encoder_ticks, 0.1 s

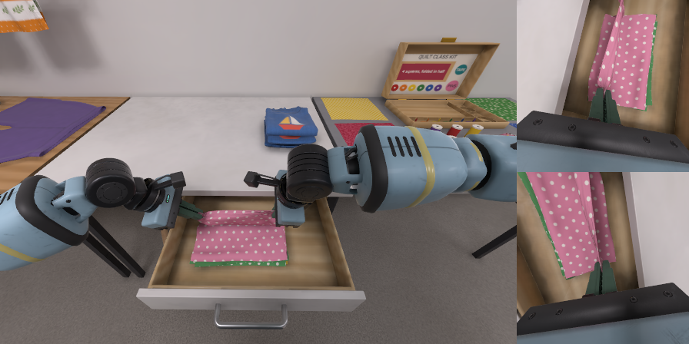R joints 129 26 -103 108 73 -67 -4, 533 -46 792, 31 17 -93, 95 -1 32, 2. L joints 89 51 -59 112 76 -66 -43, 539 160 778, 27 -51 -82, -95 1 -31, 2. Torso joints 293. Base. Head 0 42. Camera 232 0 1200, 74 0 -67, 0 -100 0
3517,2349,877,3281,2877,1291,2000,2,3056,2623,1382,3322,2912,1300,1559,2,293,0,0,2048,2048,2526

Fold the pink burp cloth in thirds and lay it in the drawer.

3504,2357,860,3331,2805,1294,2055,0,3030,2642,1371,3371,2848,1320,1594,0,293,0,0,2048,2048,2525
